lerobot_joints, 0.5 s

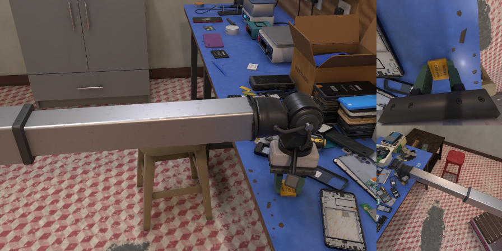R joints -43 92 397 401 0 -92 -80, 911 922 15, 0 0 -100, -83 -55 0, 33. Camera 1132 285 583, -52 66 -54, 78 62 0
{"j1.pos": -43.5, "j2.pos": 91.7, "j3.pos": 397.1, "j4.pos": 401.4, "j5.pos": 0.0, "j6.pos": -91.6, "j7.pos": -80.1, "grip.pos": 35}

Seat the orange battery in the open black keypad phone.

{"j1.pos": -43.6, "j2.pos": 92.3, "j3.pos": 397.5, "j4.pos": 401.9, "j5.pos": 0.0, "j6.pos": -92.2, "j7.pos": -77.4, "grip.pos": 28}
